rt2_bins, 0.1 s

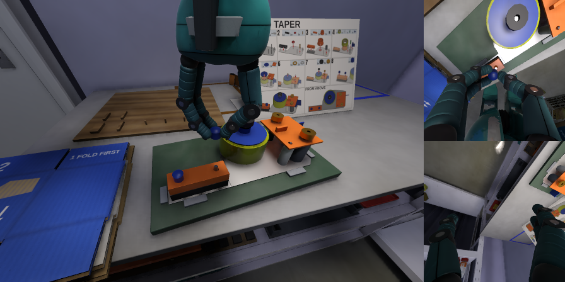R 343 -250 275, 32 -12 -94, 35 94 0, 126, tips 0 -75 146, 12 74 147, -12 74 147. L 339 114 136, 0 0 -100, 11 -99 0, 8, tips 0 13 145, 12 -12 146, -12 -12 146. Base. Head 28 40. Camera 183 40 255, 68 36 -64, 47 -88 0

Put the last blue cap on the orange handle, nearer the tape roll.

0 128 128 128 128 128 128 0 128 128 128 128 128 128 128 128 128 127 127 118 128 128 128 255 128 128 128 128 128 128 128 128 128 128 128 128 128 128
